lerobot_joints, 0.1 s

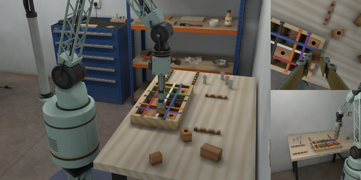R joints 70 15 127 -2 38 -16, 209 -503 979, -2 0 -100, -78 -62 2, 29. Torso joints 21. Base. Camera -787 -1360 1682, 62 65 -44, 71 -71 -4
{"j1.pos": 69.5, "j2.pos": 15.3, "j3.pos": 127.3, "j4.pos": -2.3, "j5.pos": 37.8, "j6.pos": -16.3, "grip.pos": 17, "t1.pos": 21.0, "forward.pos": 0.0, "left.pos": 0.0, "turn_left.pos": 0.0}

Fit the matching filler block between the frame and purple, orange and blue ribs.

{"j1.pos": 65.0, "j2.pos": 16.9, "j3.pos": 125.1, "j4.pos": 0.0, "j5.pos": 38.1, "j6.pos": -2.4, "grip.pos": 0, "t1.pos": 21.0, "forward.pos": 0.0, "left.pos": 0.1, "turn_left.pos": 0.0}
